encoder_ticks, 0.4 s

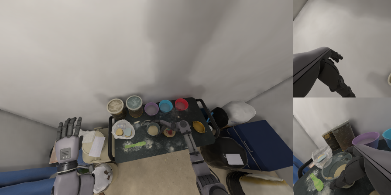R joints -1 10 90 77 -71 -12, 406 -108 62, -31 83 -47, 94 35 0, 87, tips 20 4 127, 26 109 121, 5 103 126, -15 96 122, -38 95 107. L joints -32 12 139 -35 -14 29, 405 291 365, 86 16 -49, -51 20 -84, 96, tips 15 12 123, 26 -105 124, 5 -106 125, -16 -106 122, -40 -102 103. Torso joints 553. Base. Head -10 58. Camera 228 -12 852, 52 -9 -85, -17 -99 0
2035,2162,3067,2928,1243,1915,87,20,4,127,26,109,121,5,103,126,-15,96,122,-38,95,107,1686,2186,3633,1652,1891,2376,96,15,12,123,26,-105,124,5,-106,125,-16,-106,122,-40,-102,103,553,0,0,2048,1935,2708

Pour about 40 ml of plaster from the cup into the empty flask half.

2026,2166,3107,2922,1237,1947,72,20,20,128,25,103,123,5,97,127,-14,91,122,-37,93,107,1686,2185,3632,1651,1891,2377,96,15,12,123,26,-105,124,5,-106,125,-16,-106,122,-40,-102,103,553,0,0,2048,1936,2708
